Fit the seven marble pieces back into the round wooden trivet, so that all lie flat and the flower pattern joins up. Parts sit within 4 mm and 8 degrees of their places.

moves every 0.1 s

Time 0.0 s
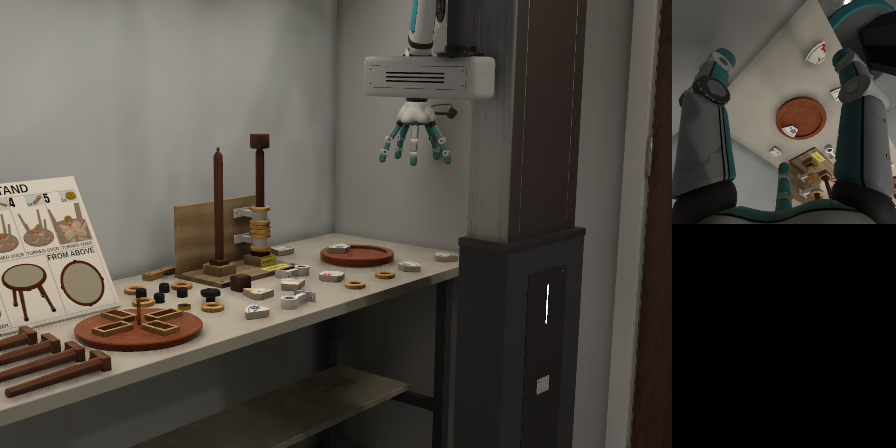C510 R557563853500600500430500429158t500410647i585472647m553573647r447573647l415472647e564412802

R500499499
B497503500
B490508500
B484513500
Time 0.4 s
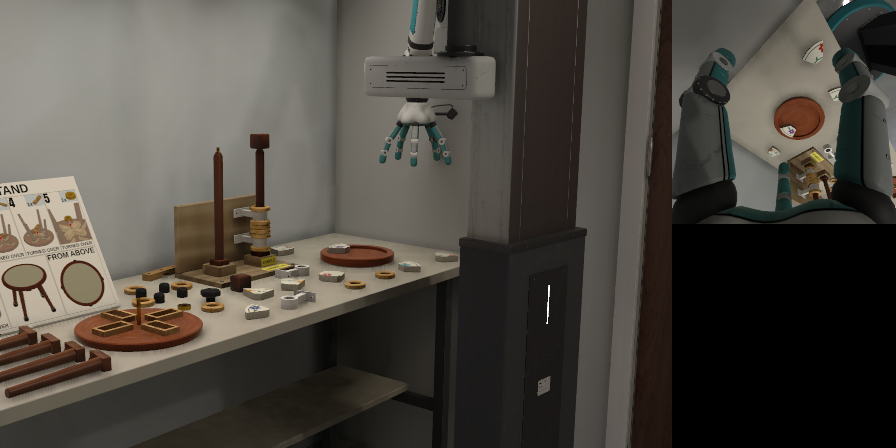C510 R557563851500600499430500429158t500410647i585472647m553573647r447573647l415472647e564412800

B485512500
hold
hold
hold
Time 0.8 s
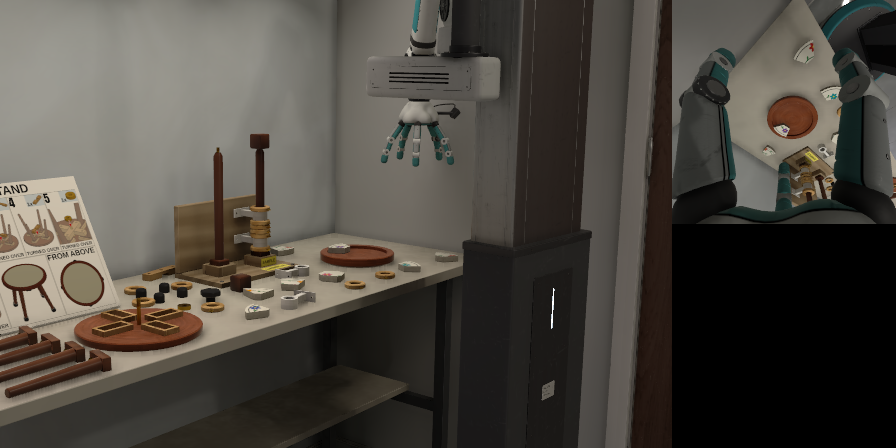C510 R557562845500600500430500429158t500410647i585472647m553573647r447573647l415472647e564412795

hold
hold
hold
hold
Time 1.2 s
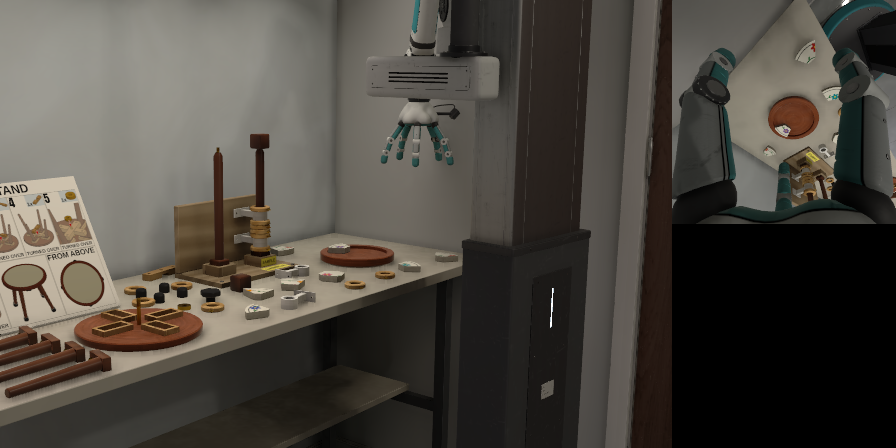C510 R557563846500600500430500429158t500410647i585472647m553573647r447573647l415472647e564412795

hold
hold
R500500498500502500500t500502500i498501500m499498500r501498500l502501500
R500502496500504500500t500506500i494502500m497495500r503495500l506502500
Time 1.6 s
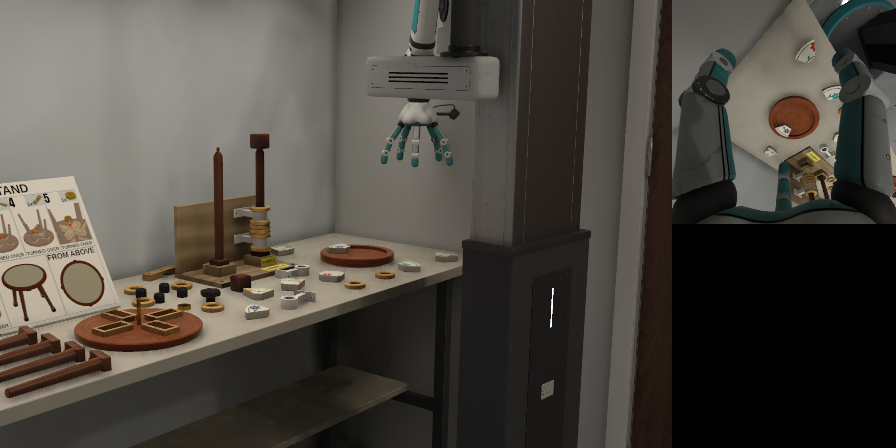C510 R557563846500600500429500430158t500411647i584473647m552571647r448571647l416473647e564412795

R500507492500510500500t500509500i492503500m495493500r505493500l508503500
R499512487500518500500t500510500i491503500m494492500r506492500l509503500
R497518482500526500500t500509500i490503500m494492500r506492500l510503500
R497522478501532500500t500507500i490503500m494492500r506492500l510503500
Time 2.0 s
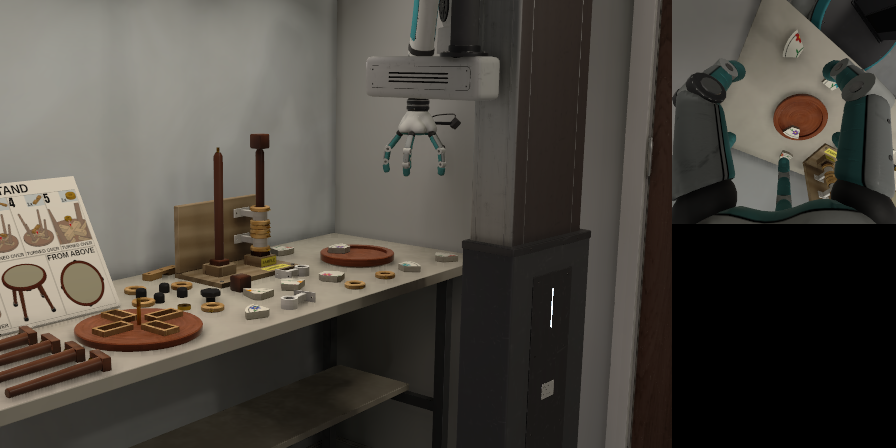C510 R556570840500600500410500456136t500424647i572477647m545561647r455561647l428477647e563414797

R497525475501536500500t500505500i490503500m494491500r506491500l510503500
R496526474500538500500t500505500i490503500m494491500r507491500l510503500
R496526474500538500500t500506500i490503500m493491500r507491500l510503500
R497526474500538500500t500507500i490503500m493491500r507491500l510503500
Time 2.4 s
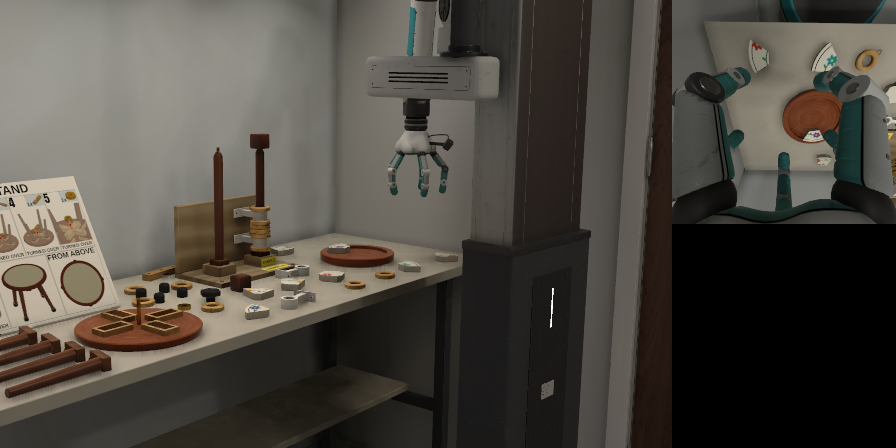C510 R555580830500600500400500504117t500430647i562480647m538552647r462552647l438480647e560420801

R497526474500538501500t500508500i489504500m493491500r506491500l511504500
R496526475500538501500t500509500i489504500m493491500r506491500l511504500
R497523477500534500500t500509500i489504500m493491500r507491500l511504500
R497520480500530500500t500509500i489503500m493491500r507491500l511504500
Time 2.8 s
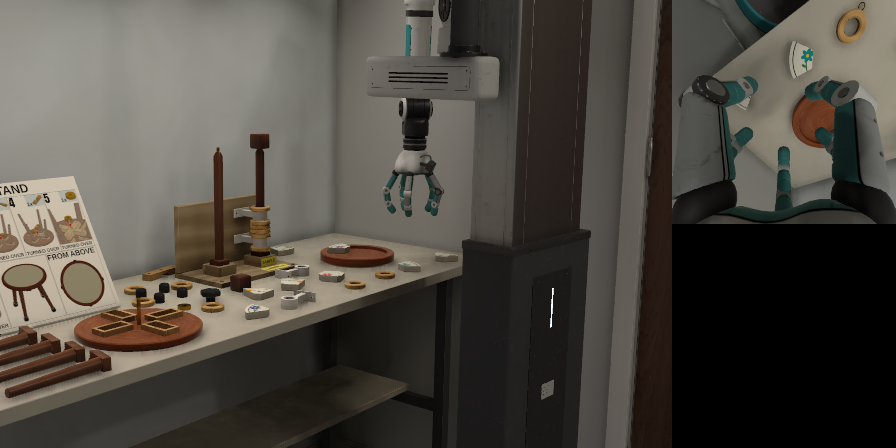C510 R553593819500600500421500561089t500442647i547485647m529540647r471540647l453485647e556428805

R497519481500528500500t500508500i489503500m493490500r507490500l511503500
R497519481500528500500t500509500i489504500m493490500r507490500l511503500
R498519481500528500500t500510500i489504500m493490500r507490500l511504500
R497521481500529501500t500511500i494502500m497495500r504495500l506502500
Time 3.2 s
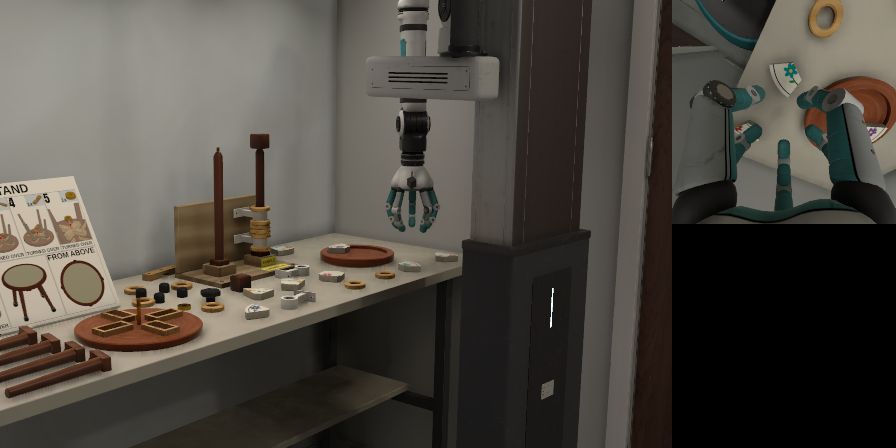C510 R552601811501600500449501586066t500452647i536488647m522530647r478530647l464488647e552436808

R497524480501530501500t500511499i494502499m497496499r503496499l506502499
R498525482501527501500t500511499
R499524486500520500500t500506500
R499521492500512500500t500505500i499500500m499499500r501499500
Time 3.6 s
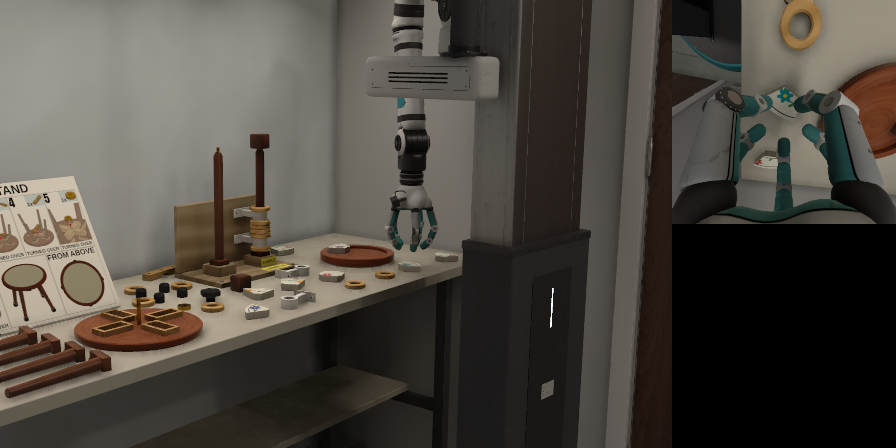C510 R550613804500600500488500599051t500465647i531490646m519526646r481526646l469490646e548447811

R500516496t500501500i498500500m499499500r501499500l502501500
R501510498500502501500t500505498i492503497m495493497r505493497l508503497
R501504500t500502500i500500501m500500501r500500501l500500501
R501501500500500500500t500503499i497501499m498497499r502497499l503501499
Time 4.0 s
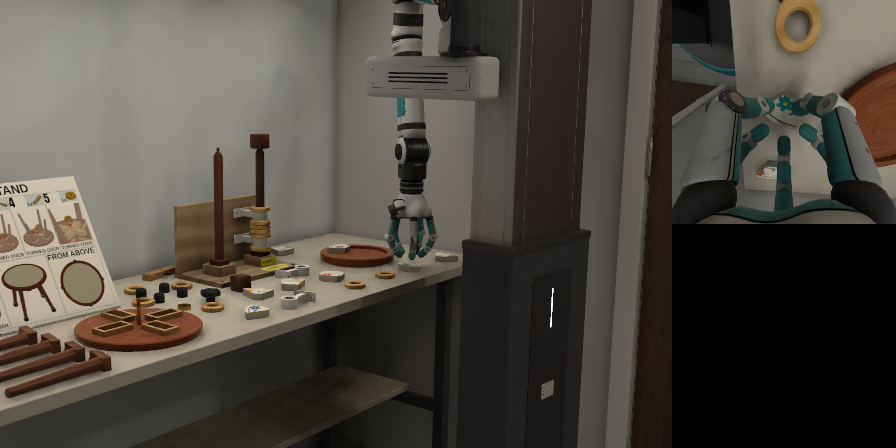C510 R550617803500600500491500600044t500468646i527491646m517524646r483524646l473491646e548453813

Rt500500501i504499501m502503501r498503501l496499501
hold
Rt500499501i503499501l497499501
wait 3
R501499499
hold
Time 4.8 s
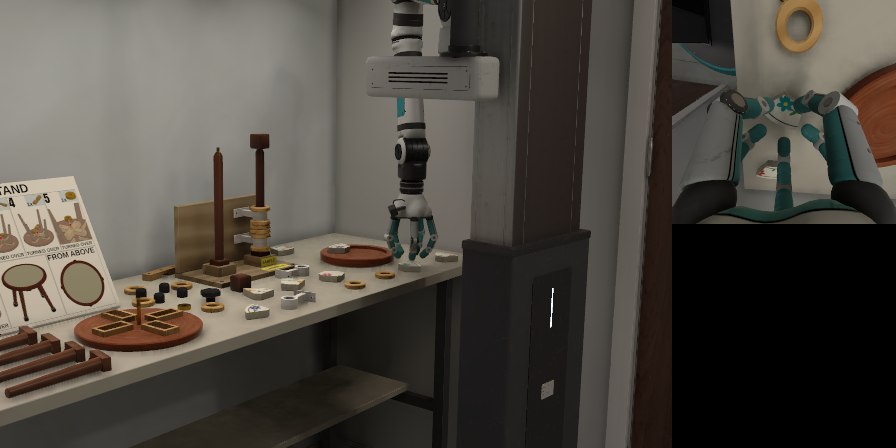C510 R550617803500600500491500600047t500468647i530490647m518525646r481525646l470490647e548453813

hold
hold
R500505500
R500511500
R501512500
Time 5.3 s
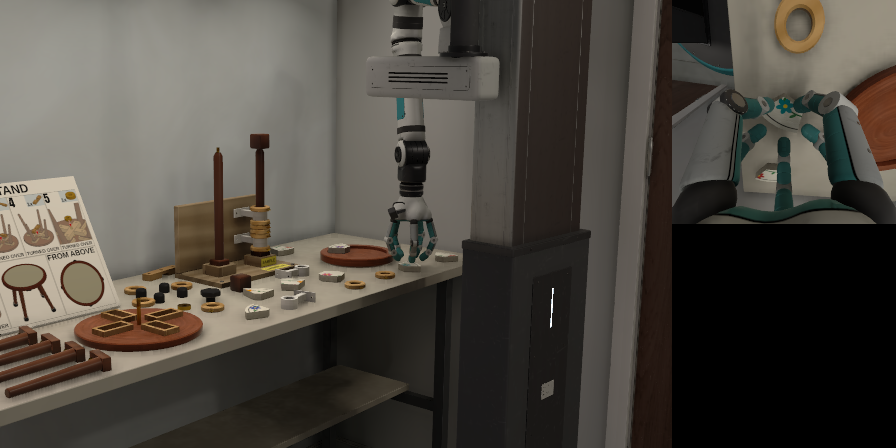C510 R550619803500600500491500600047t500468647i530490647m518525646r481526646l470490647e547455813

R501510500
R501505499
hold
hold
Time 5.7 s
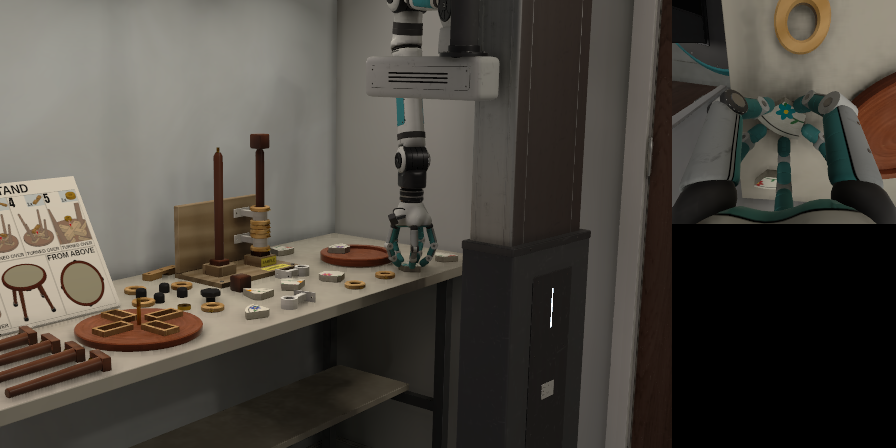C510 R550622803500600500491500600047t500468647i530490647m518525646r481525646l470490647e547458814

R500500500t500502500i498500500m500499500r500499500l502500500
Rt500505500i495501500m498497500r502497500l505501500
Rt500503500
Rt500499500i498501500m500501501r500501501l499500500
Rt500505498i495502497m497496498r503496498l506502497
Rt500507497i492503496m495494497r504494497l509502496
Ri493502497l508502497
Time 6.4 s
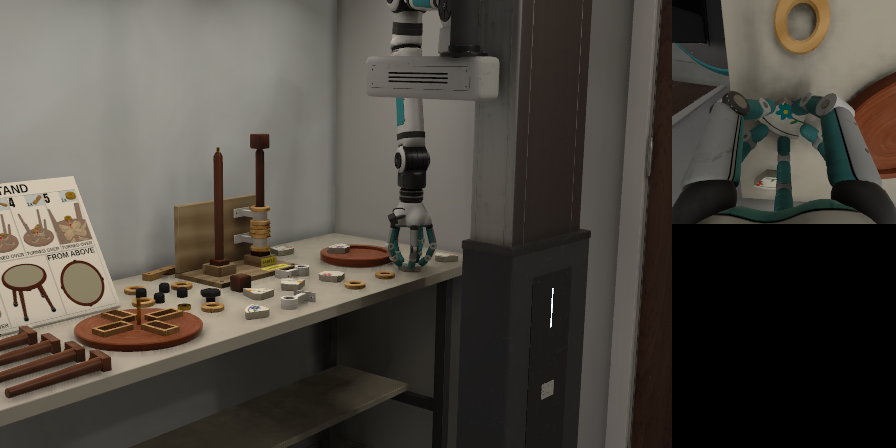C510 R550622803500600500491500600042t500471646i526492646m517524646r483523646l473492646e547458813

Rm497495498r504496498
Rt500503499i495502498m497496498r504496498l507502497
Rt500503499i493502497m496495497r505495497l508502497
Rt500504499i492503497m495494497r506494497l510503496
Rt500505498i491503496m495493496r506493496l511503495
Ri490504496m494492496r507492496l512503495
R501500499t500506497i489504495m493491495r508491495l513504494
R501494499
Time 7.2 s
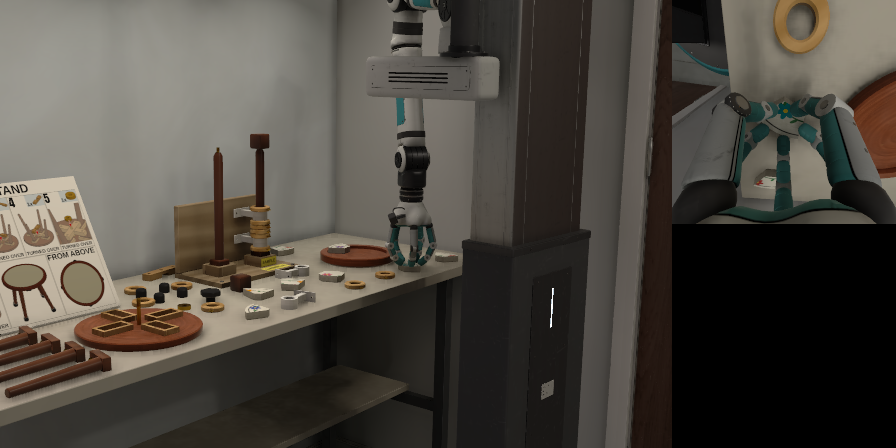C510 R550622803500600500491500600037t500475645i525492645m516522645r483522645l473492646e547458813

R501486499
R500476499500499500500
R499471501500498500500
R494474507500493500500
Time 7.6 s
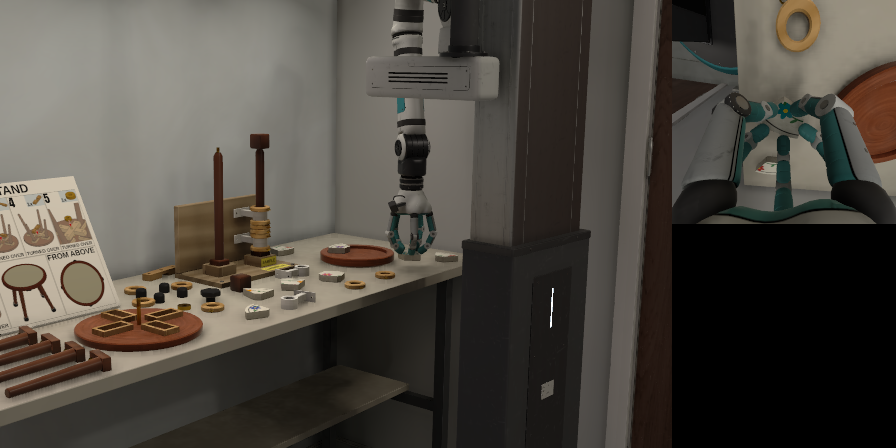C510 R550613804500600500490500599037t500475645i525492645m516522645r483522645l473492646e548449812

R488481514500487500500
R481490524500479500500
R475496533500472500500
R471499536500469500500
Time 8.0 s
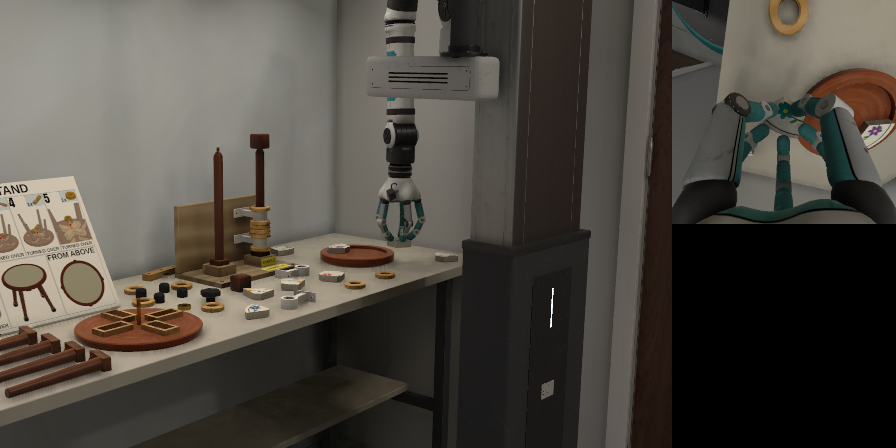C510 R542608814500600500460500592037t500475645i525492645m516522645r483522645l473492646e544444809

R470499537500468500500
R470499537500467500500
R470499538500467501500
R471499537501468501500
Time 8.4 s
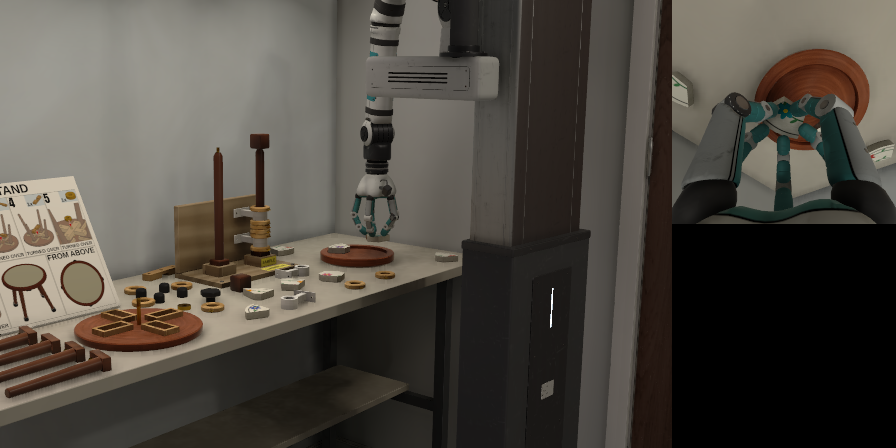C510 R530608829500600500425500566037t500475645i525492645m516522645r483522645l473492646e539447808

R472500534501470500500
R479503526500477500500
R486507517500484500500
R493508509501492501500
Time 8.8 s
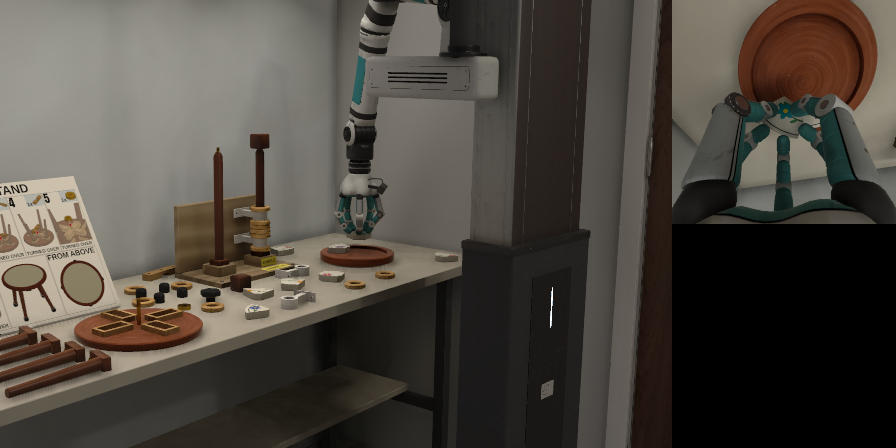C510 R518610843500600500404500529037t500475645i525492645m516522645r483522645l474493646e536453808

R498506503501497501500
R501503500
hold
hold
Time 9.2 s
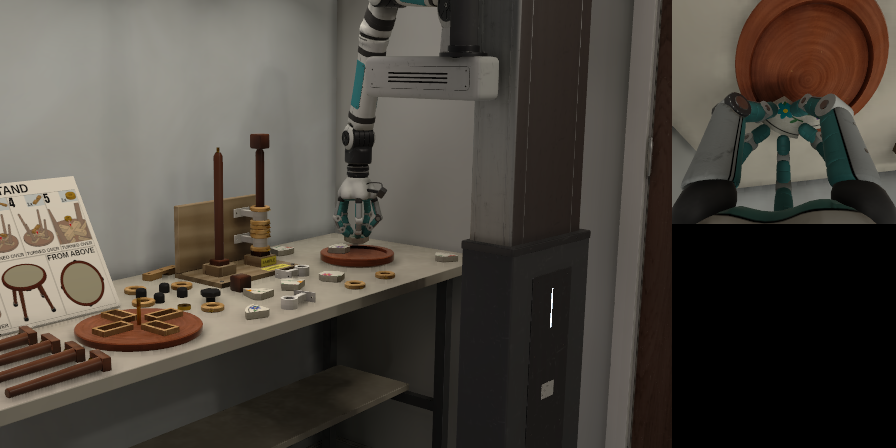C510 R518612844500600500404499527037t500475645i525491645m516522645r483522645l474493645e535455808

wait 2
R500501499
R500503499
R501504500
R501504500
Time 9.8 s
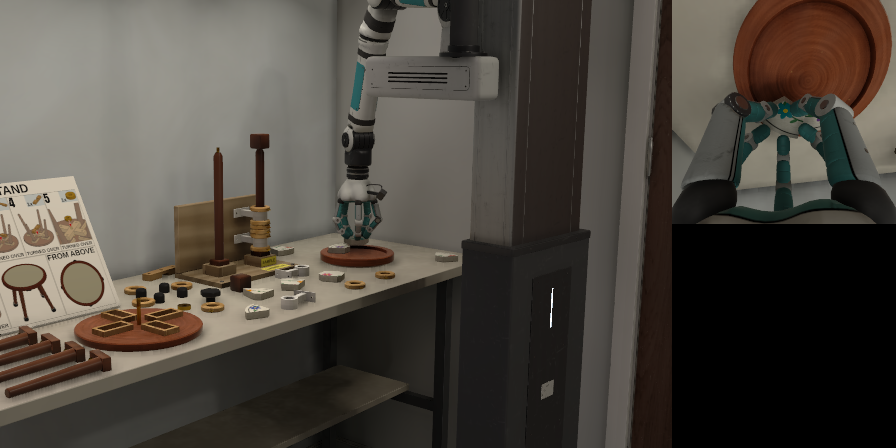C510 R518614844500600500404499527037t500475645i525491645m516522645r483522645l474493645e535456808

R501504499
R500504500
R499505500
R499504500
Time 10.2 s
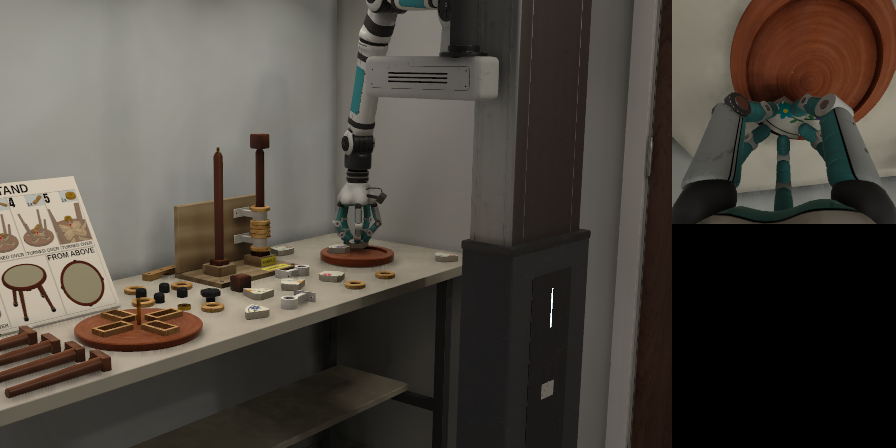C510 R518616844500600500404499527037t500475645i525491645m516522645r483522645l474493645e535459809

R500502501
hold
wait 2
Rl512502495
Rt500501499i495502498m497496498r504496498l506500498
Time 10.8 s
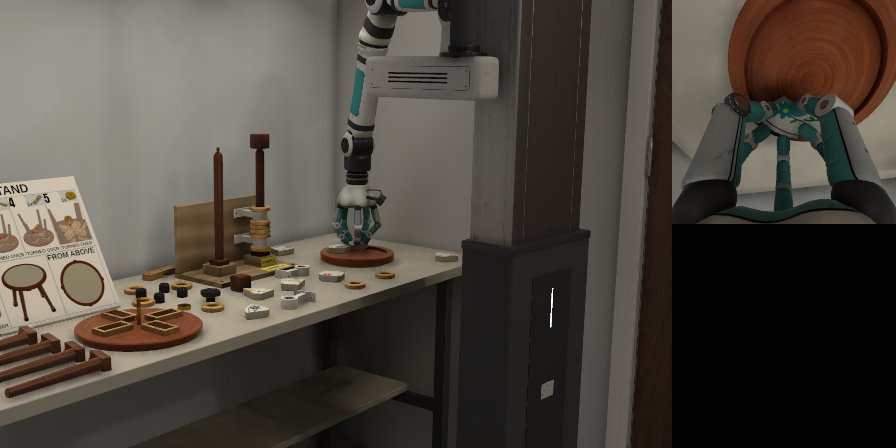C510 R517617844499600500404499527037t500475645i525491645m516522645r483522645l474493645e535460809

Rt500495501i503500500m501502500r500502500l499498500
Rt500493501i506499501m503505501r498505501l496497501
Rt500493502i507498502l495497502
Rt500497501i504499501l496498501
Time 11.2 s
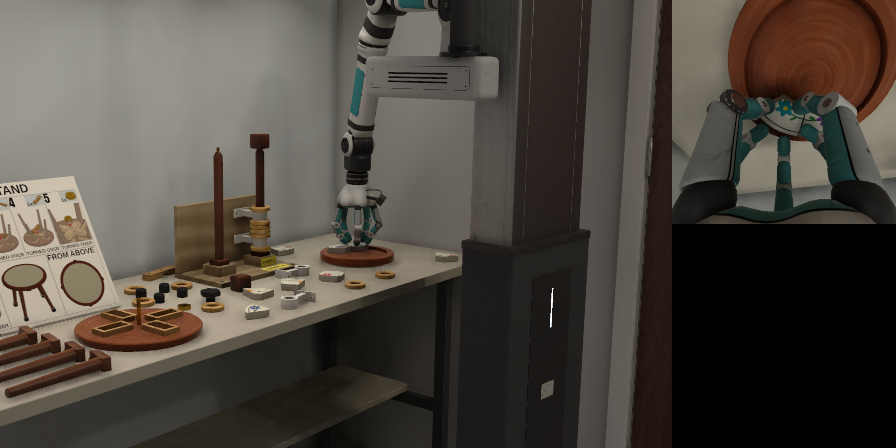C510 R517617844499600500404499527044t500469646i528491646m518524646r483524646l472491646e535460809

hold
R500497499
R500493499
R501487499
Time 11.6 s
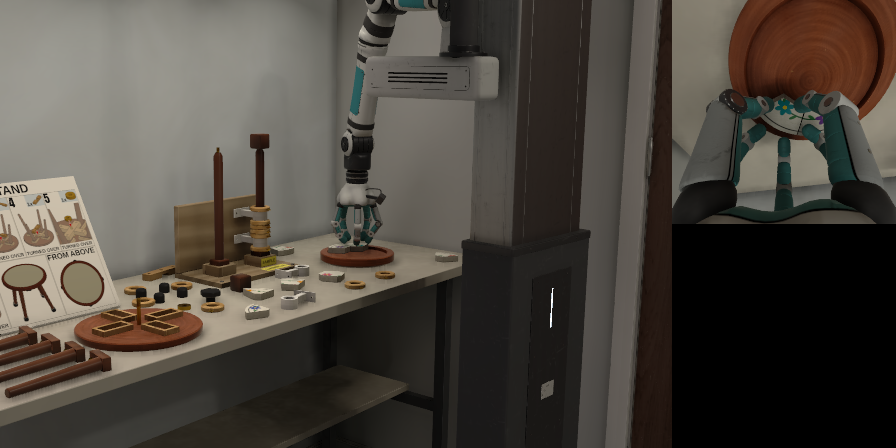C510 R517616844500600500404499527049t500468647i531490647m519526646r481526646l469490647e535459809

R503484500500501500500
R507486499500502499500
R516490497500506500500
R531495493499511500500
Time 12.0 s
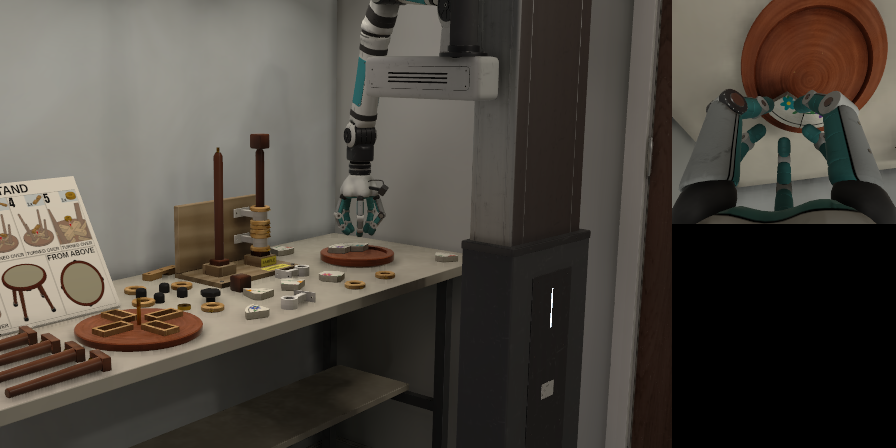C510 R521610844500600500405500531049t500468647i531490647m519526646r481526646l469490647e537453808

R546498491500516500500
R556500488500519500500
R561499487500521500500
R562499487500522500500
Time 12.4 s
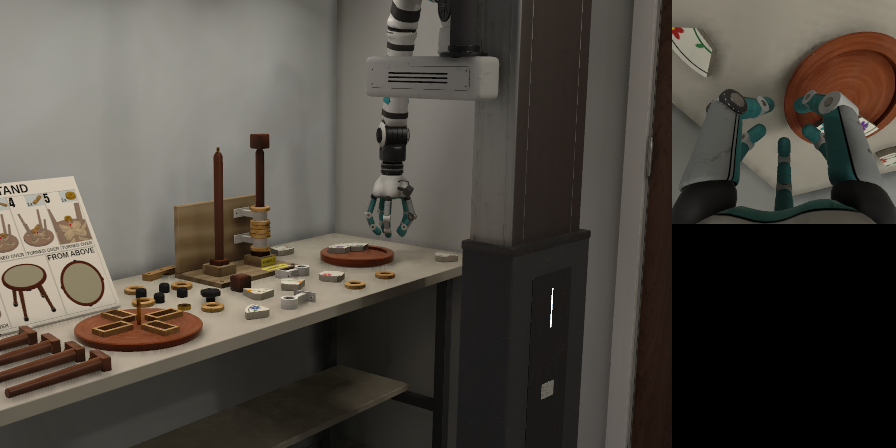C510 R544610839500600500417500556049t500468647i531490647m519526646r481526646l469490647e551449813

R561500487500522500500
R559501488500521500500
R551505489500518499500
R538511492500513499500
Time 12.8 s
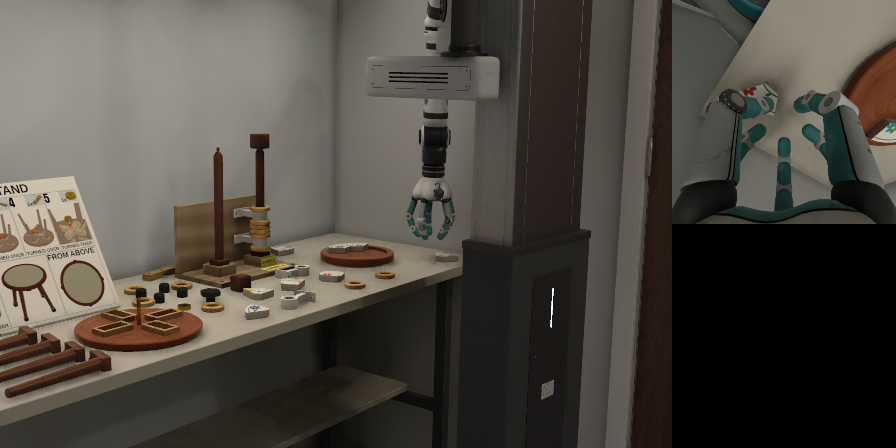C510 R567610835499600500436499577049t500468647i531490647m519526646r481526646l469490647e570448815

R524514494500508500500
R511513497500504500500
R503509499
hold
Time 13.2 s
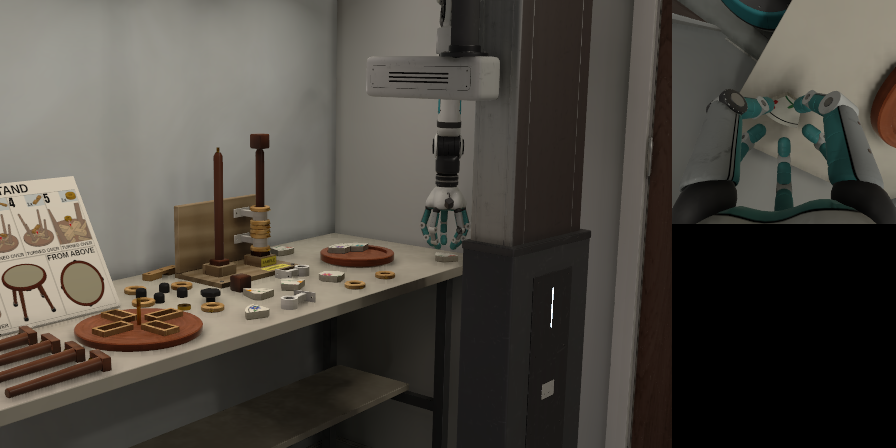C510 R575616833500600500445500584049t500468647i531490647m519526646r481526646l469490647e575453817

hold
hold
hold
R500505499
